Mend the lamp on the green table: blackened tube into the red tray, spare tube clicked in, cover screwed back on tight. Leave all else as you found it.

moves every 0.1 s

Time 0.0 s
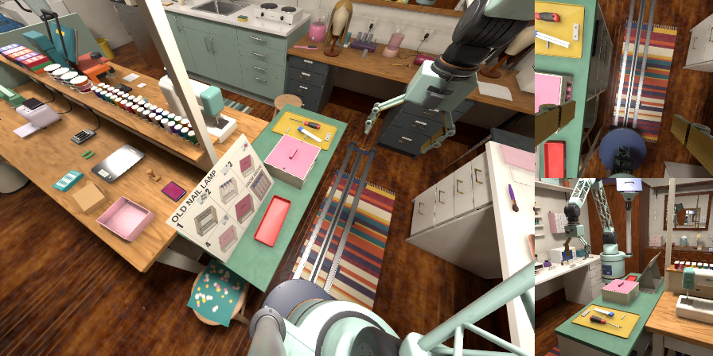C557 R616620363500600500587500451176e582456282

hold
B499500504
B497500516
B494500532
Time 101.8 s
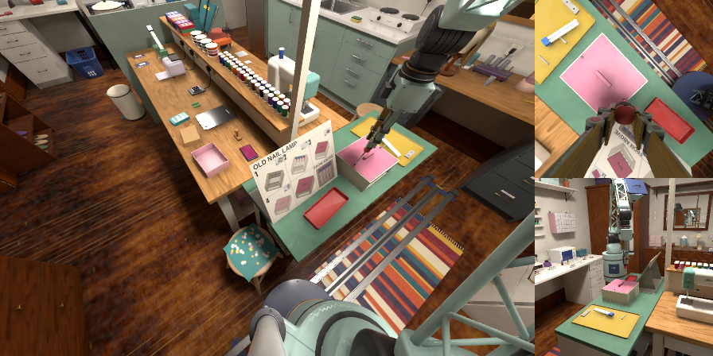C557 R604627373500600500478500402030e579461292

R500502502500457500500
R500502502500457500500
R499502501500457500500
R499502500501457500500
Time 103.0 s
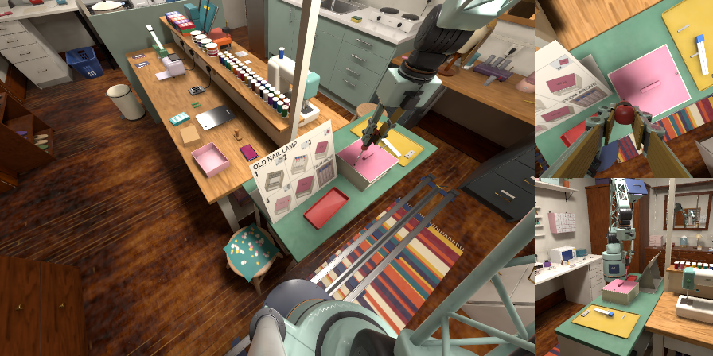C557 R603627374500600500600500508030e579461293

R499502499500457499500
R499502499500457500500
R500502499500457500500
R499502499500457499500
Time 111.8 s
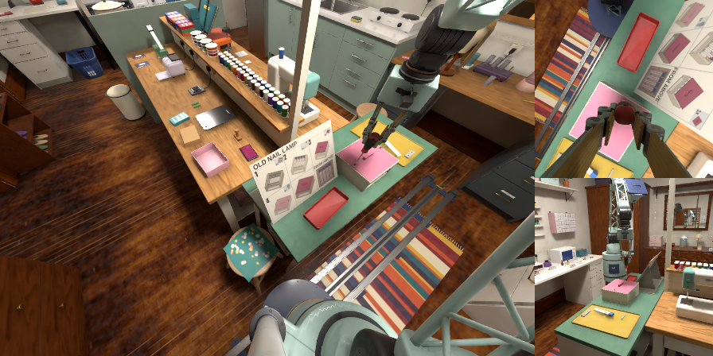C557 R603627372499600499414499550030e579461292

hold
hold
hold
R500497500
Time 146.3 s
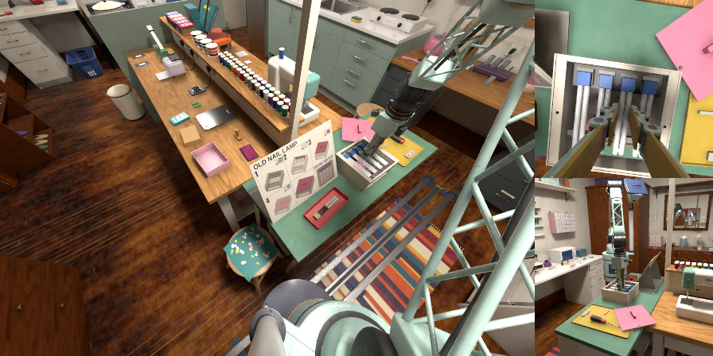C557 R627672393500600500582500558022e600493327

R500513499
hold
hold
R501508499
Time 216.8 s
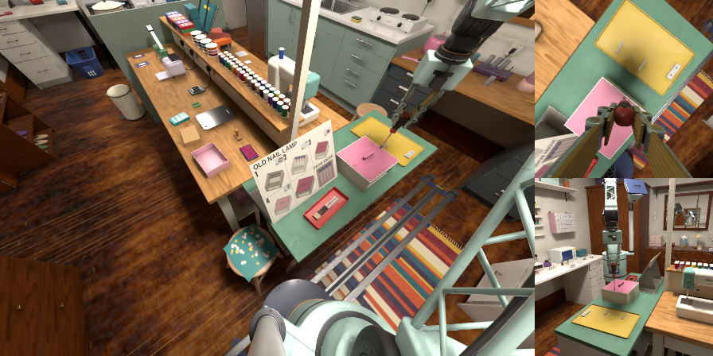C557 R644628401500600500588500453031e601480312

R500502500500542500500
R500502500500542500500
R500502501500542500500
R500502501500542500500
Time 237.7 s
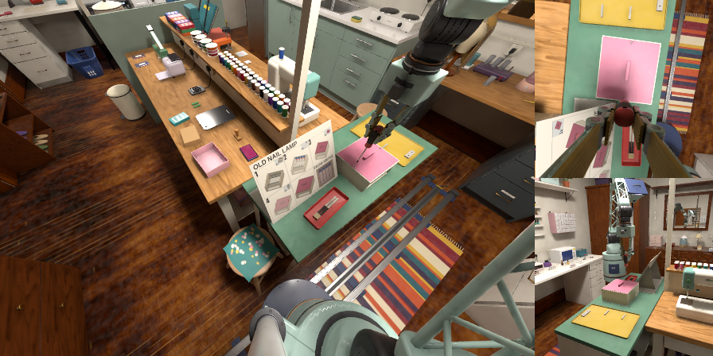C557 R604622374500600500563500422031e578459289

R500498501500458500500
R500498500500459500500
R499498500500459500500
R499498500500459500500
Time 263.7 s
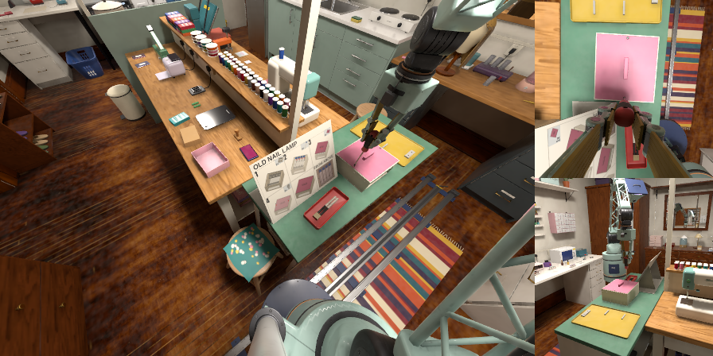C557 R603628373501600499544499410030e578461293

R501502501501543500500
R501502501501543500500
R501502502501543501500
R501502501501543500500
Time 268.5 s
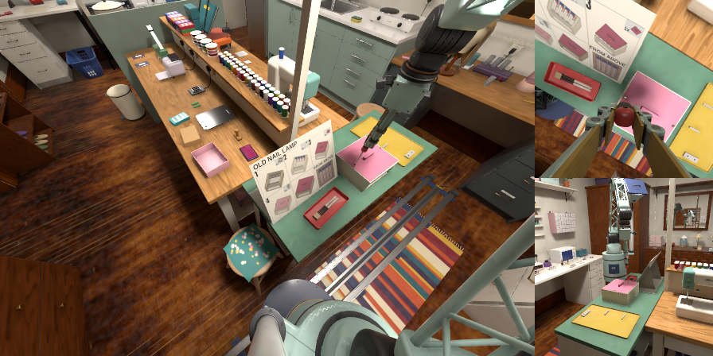C557 R604627372500600500547501588030e579460291

R501500501500458500500
R501500501500459500500
R501502501501473500500
R500505500
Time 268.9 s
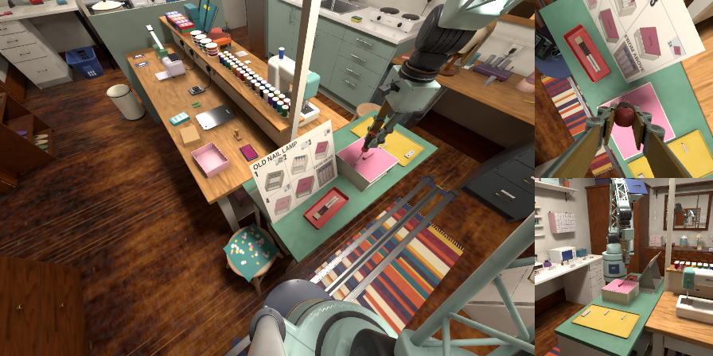C557 R604627373500600500496500600030e579461292

R500506499500511500500
R499503499500529500500
R499502499499539500500
R499502499499542500500
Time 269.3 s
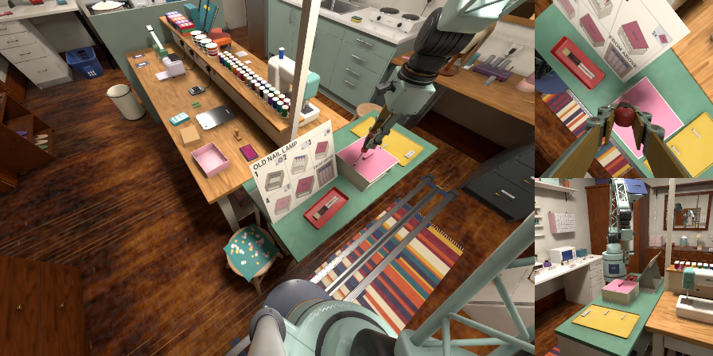C557 R604628373500600500528500596030e579461292

R499502499500542500500
R499502499500542500500
R499502500500542501500
R499502500500542501500
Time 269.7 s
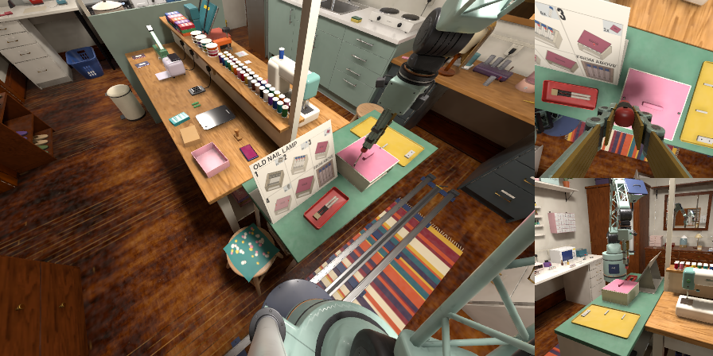C557 R604628372500600500578500563030e579461292

R498502500500541500500
R498502500500541500500
R498502501500542501500
R499502500501542501500
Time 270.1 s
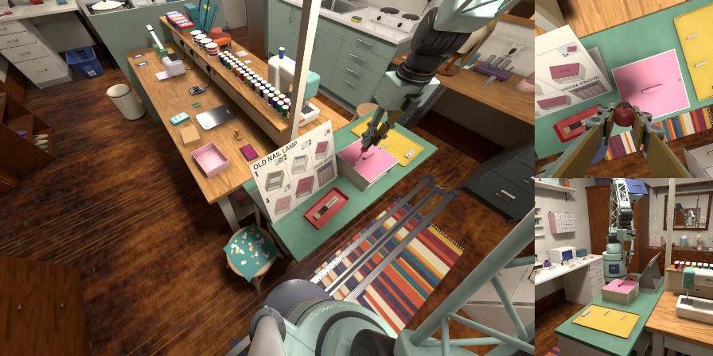C557 R603628372501600500600499508030e578461292

R499502500501542501500
R499502501500541501500
R500502501500541501500
R500502501501542501500
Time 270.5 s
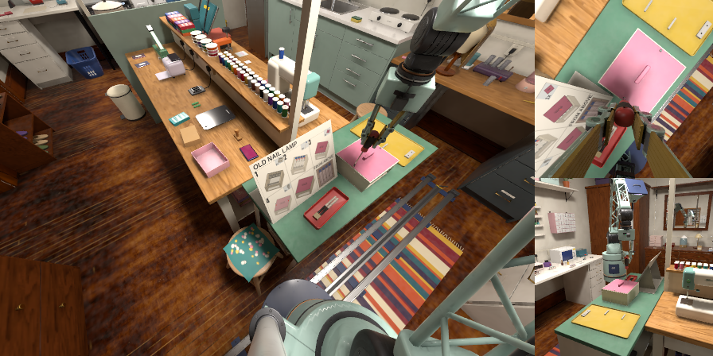C557 R603628373501600499587499450030e578461292

R500502501501542501500
R500502502501542501500
R500502502500542501500
R500502502501542500500
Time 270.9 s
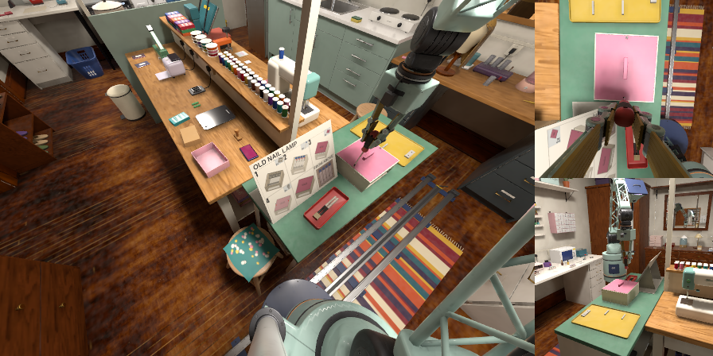C557 R603628373500600499543499410030e578461293

R500502501501542500500
R500502501501543500500
R501502501501544501500
R502502501501545501500
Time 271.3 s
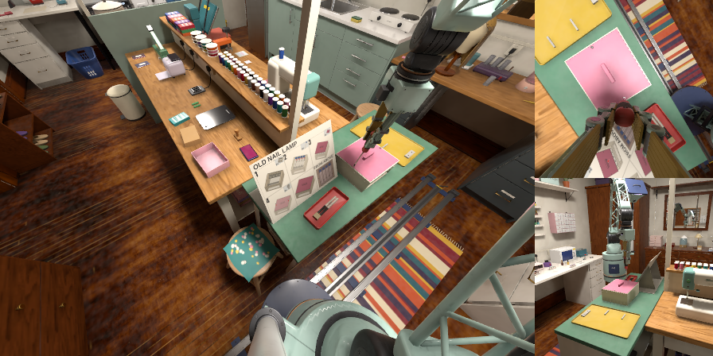C557 R603628374501600499484499401030e578461293

R502502501501545500500
R501502501501545500500
R501502501501545499500
R502502501501546500500
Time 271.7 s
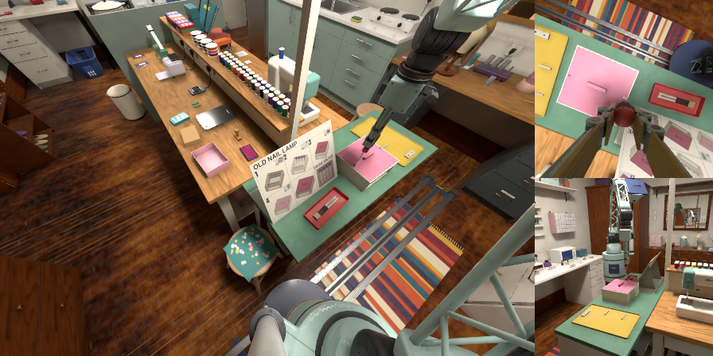C557 R603628374500600499430499429030e579461293

R502502500501546500500
R502502500501541500500
R500502500501525499500
R500502500500511499500
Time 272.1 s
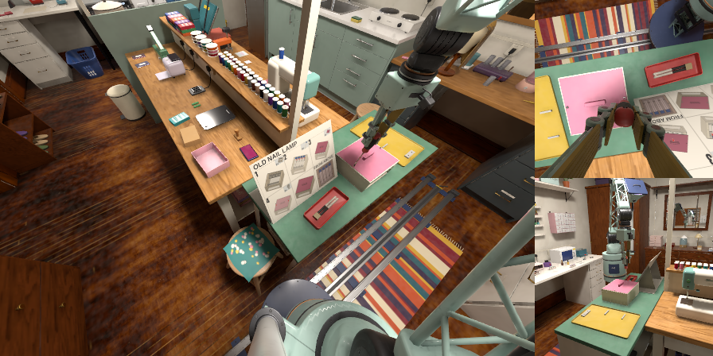C557 R604628374500600500404500471030e579461293

hold
hold
R500501500500497500500
R500500500500491500500
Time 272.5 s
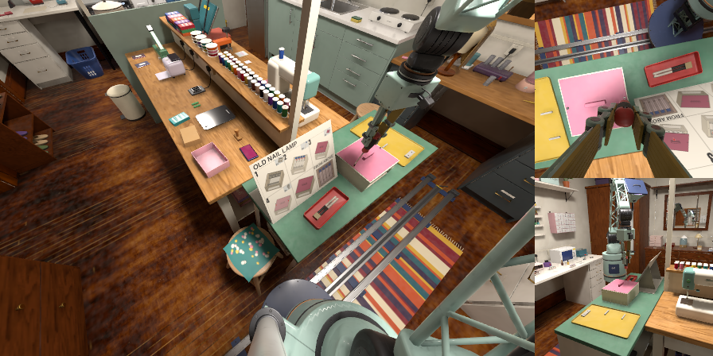C557 R604628374500600500405500470030e579461293

R500496500500492500500
R501488501500496500500
R507471506501496500500
R515459513502494501500
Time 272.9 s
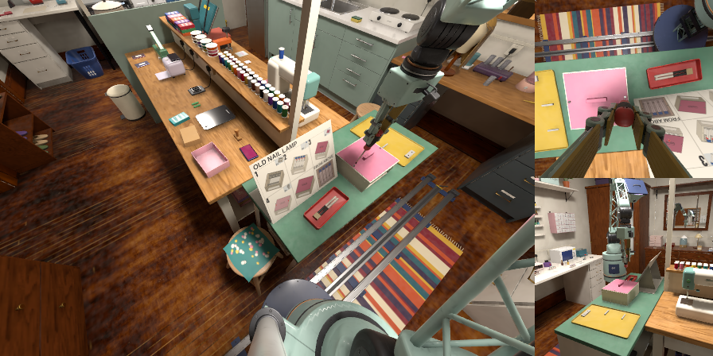C557 R605623375500600501408500462030e578460290

R526462523502493503500
R535475532502493503500
R541490537502493502500
R543498538503494501500
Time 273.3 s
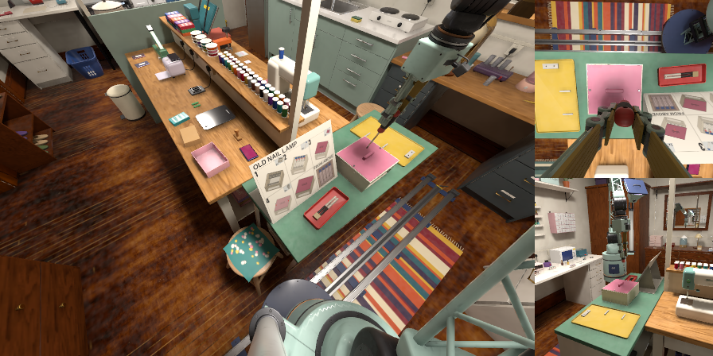C557 R617611386496600502412497452030e585462292

R543502540505494500500
R544502539505494500500
R543501539505494500500
R543502539505494500500
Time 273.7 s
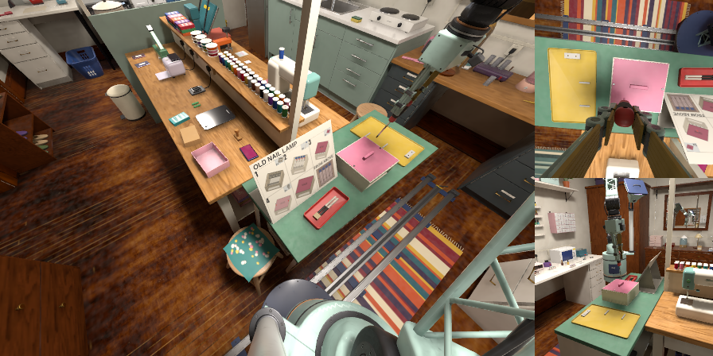C557 R635611403493600506417497444030e596472303

R543502539505493500500
R544502539505492500500
R544502539506492500500
R543503539506492500500
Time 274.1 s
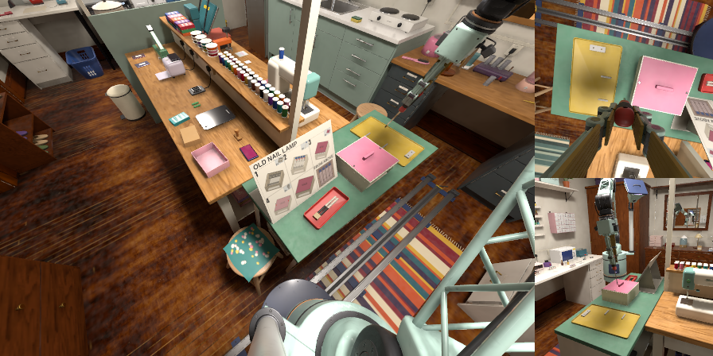C557 R653611419490599509424498435030e609485314

R543503539506491500500
R543505540506490499500
R542511539507489499500
R539519538507489499500
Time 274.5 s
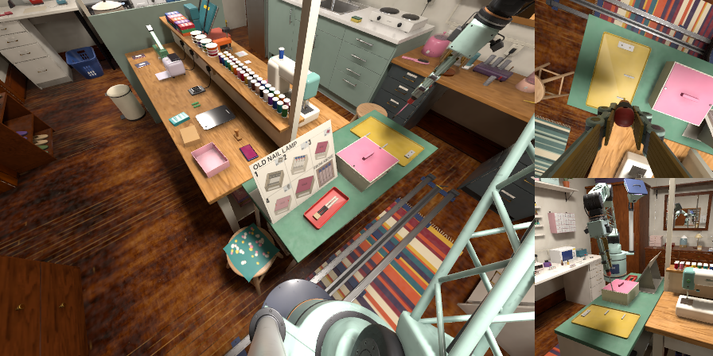C557 R670613435488598513434501425030e621504325

R534531534507489500500
R528542530507489500500
R519551523508490499500
R513553516508492500500
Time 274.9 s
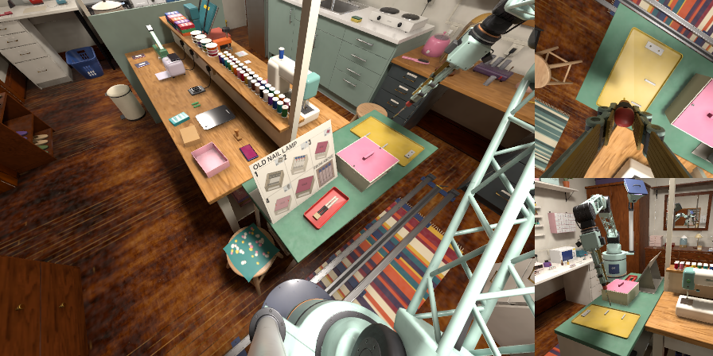C557 R681628447484597517448506415030e632525334

R510552508510496503500
R510550501512501508500
R510543493516507514500
R511538488519511518500
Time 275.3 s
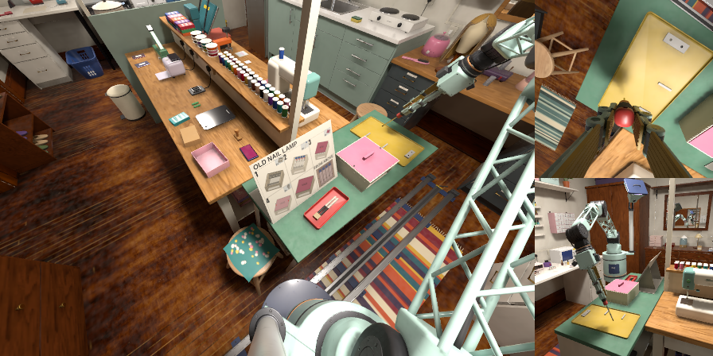C557 R685649448475592531447513417030e641532332

R513534484519512522500
R515534484519511525500
R516537485519509527500
R514538486519508529500
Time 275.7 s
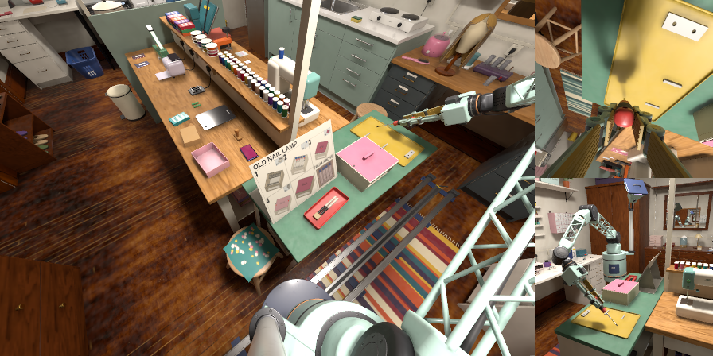C557 R690663443455569557430513430030e659541322

R510538488518508527500
R506535491517507523500
R503528493514505518500
R501521495509504513500
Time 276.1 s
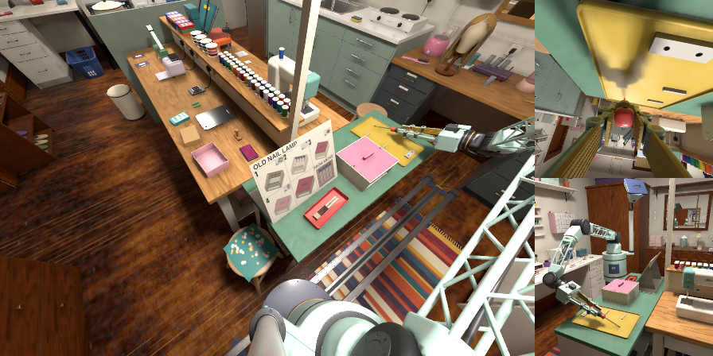C557 R693676439444538573422503438030e673566318

R501514497505502508500
R500508498503501504500
R500504499502501502500
hold
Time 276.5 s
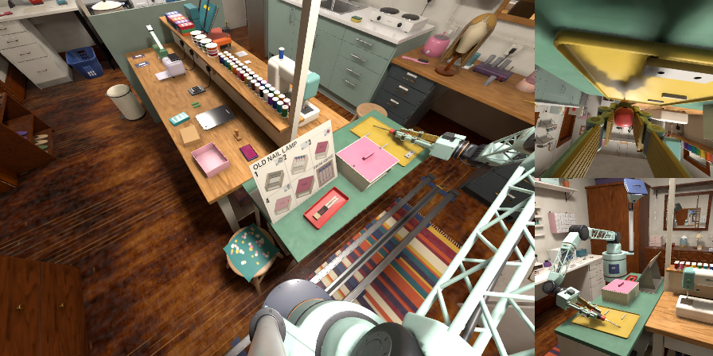C557 R693680438443529576420500440030e676574317

hold
hold
R500505500
R500510500
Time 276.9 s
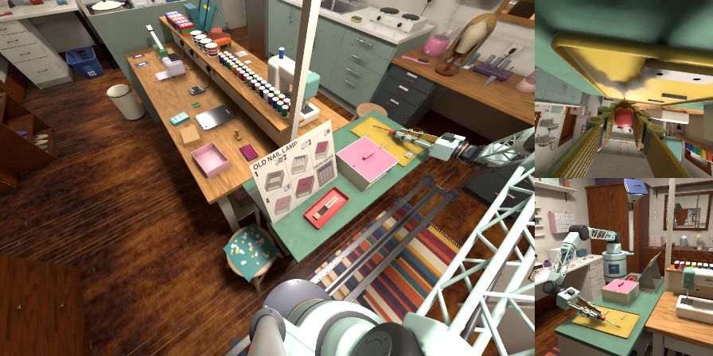C557 R693680438443529577420500440030e676575318

R500514500
R500513500
R500513500
R500513500
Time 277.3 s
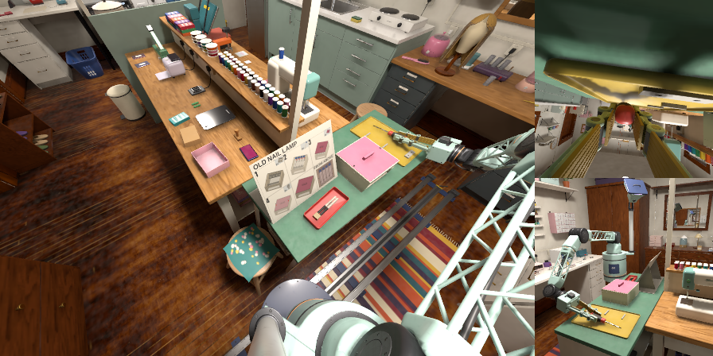C557 R693686438442528577420500440030e677580318

hold
hold
hold
R500501501499500499517
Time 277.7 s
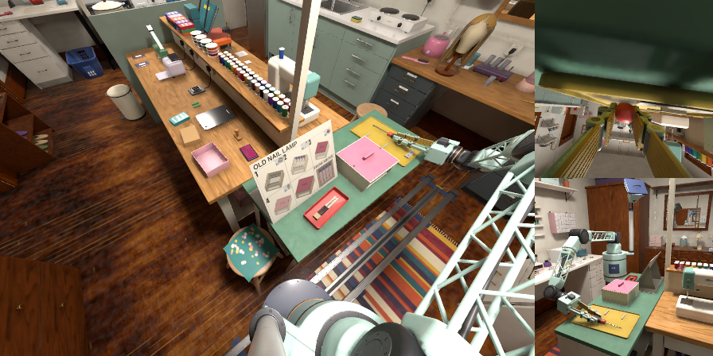C557 R693687438443528577420500440030e677581318

hold
hold
hold
hold
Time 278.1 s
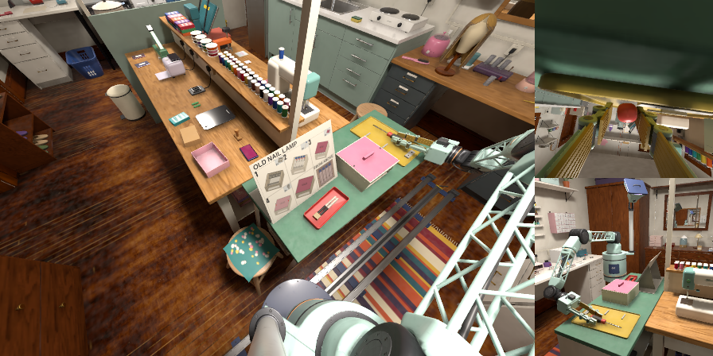C557 R693688438443529577420500440048e677581318

hold
hold
hold
R500486500500500500520
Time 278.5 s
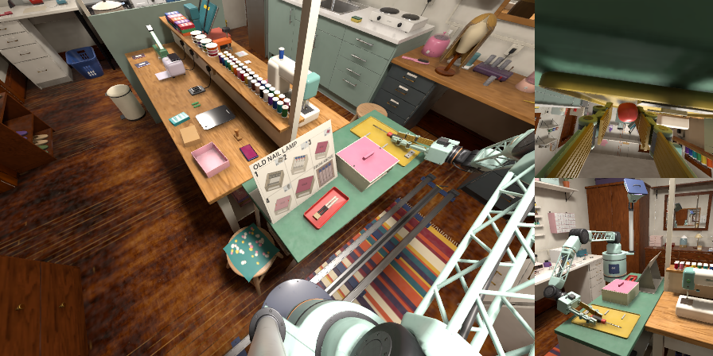C557 R693688438443529577420500440048e677581318

R500470499
R501458498
R502458497499499500500
R502455496
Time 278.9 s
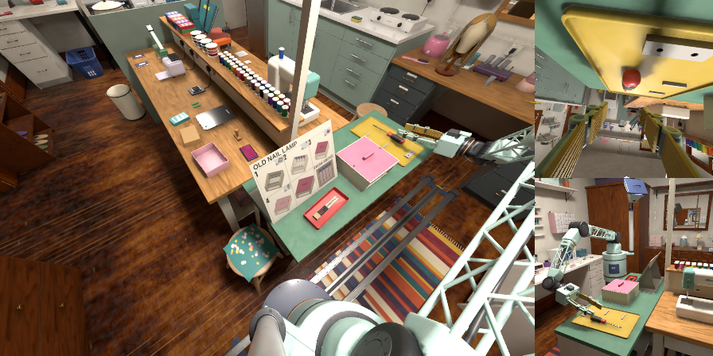C557 R693671437444529577419500441068e675568316

R503451496
R504449495
R504453495
R503470497
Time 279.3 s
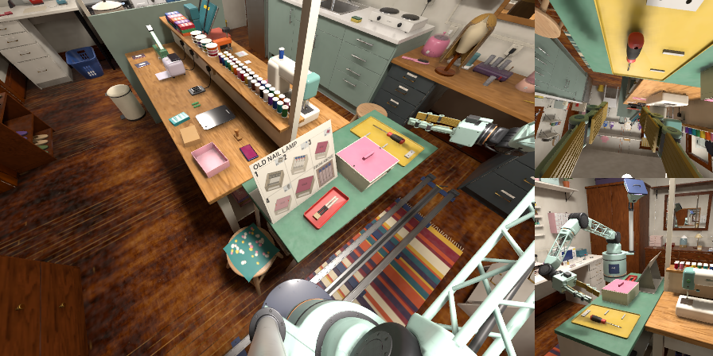C557 R695651435444530577419500441068e673552313

R501490499
hold
hold
R500500500
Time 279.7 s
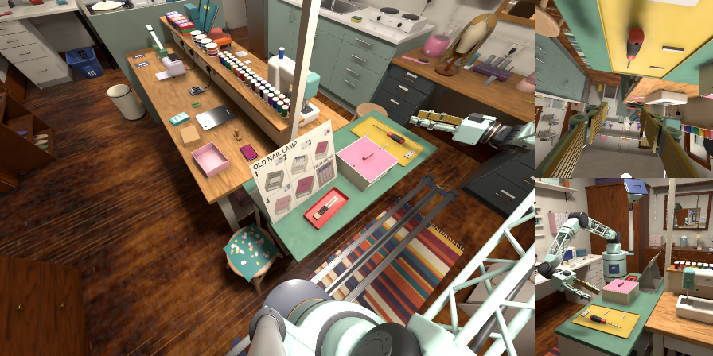C557 R695650435443530576420500440068e673551312

hold
hold
hold
hold
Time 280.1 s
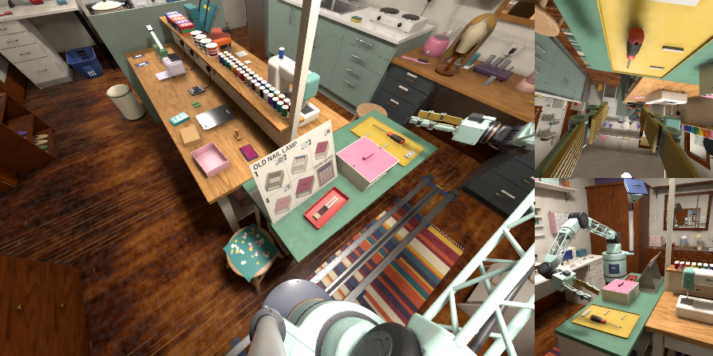C557 R695650435443529576420500440068e673551312

hold
hold
hold
hold
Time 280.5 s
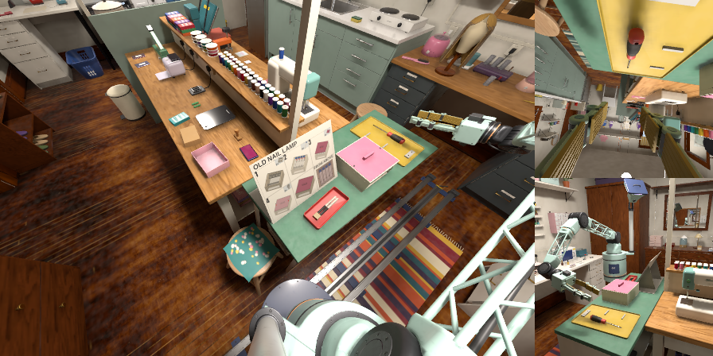C557 R695650435443529577420500440068e673551312

done
